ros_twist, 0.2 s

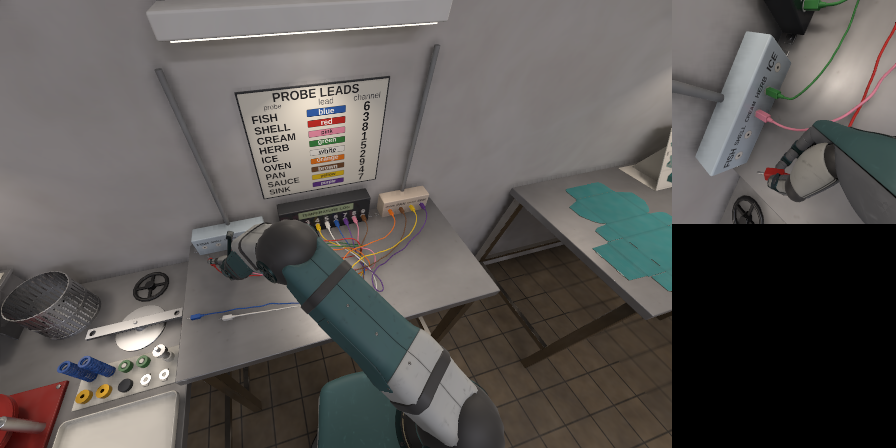R 518 573 917, 25 93 -28, 38 -36 -85, 1, tips 16 35 124, 16 58 125, 7 45 62. Base. Head 0 48. Camera 19 173 1661, 67 -1 -74, -1 -100 0

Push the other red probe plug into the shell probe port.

twist: {linear: {x: 0.009, y: -0.013, z: -0.017}, angular: {x: 0.21, y: 0.43, z: -0.50}}
gripper: {position: 0.000}
thumb: {thumb_x: 0.000, thumb_y: 0.000, thumb_z: 0.000}
index: {index_x: 0.000, index_y: 0.000, index_z: 0.000}
middle: {middle_x: 0.000, middle_y: 0.000, middle_z: 0.000}
cmd_vel: {linear: {x: 0.000, y: 0.000}, angular: {z: 0.00}}
head: {pan: 0.00, tilt: 0.00}
